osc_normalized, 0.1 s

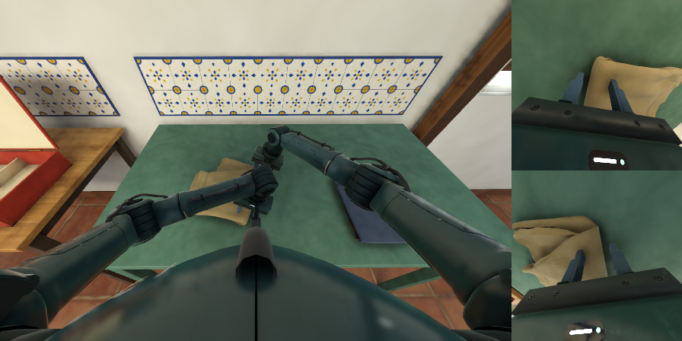R 585 -20 837, 7 26 -96, -24 -93 -27, 45. L 408 31 830, 9 24 -97, 23 94 26, 45. Base. Head 0 48. Camera 108 0 1382, 67 0 -74, 0 -100 0

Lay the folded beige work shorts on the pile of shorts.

[0.001, -0.001, -0.011, 0.000, 0.000, 0.000, 0.18, -0.001, 0.000, -0.011, 0.000, 0.000, 0.000, 0.17, 0.000, 0.000, 0.000, 0.000, 0.000]
